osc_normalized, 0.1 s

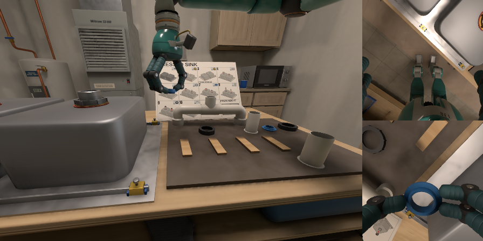R 447 -302 152, 0 0 -100, -8 100 0, 36, tips 0 -27 129, 12 26 130, -12 26 130. L 468 71 349, 0 0 -100, 0 -100 0, 126, tips 0 75 145, 12 -74 147, -12 -74 147. Base. Head -46 20. Camera 172 -67 197, 65 -67 -34, -72 -70 0

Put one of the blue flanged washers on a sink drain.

[0.095, 0.137, 0.064, 0.000, 0.000, 0.000, 0.67, 0.000, 0.000, 0.000, 0.000, 0.000, 0.000, 0.000, 0.000, 0.000, 0.000, 0.000, 0.000, 0.000, 0.000, 0.000, -1.00, 0.000, 0.000, 0.000, 0.000, 0.000, 0.000, 0.000, 0.000, 0.000, 0.000, 0.000, 0.000, 0.000, 0.000]
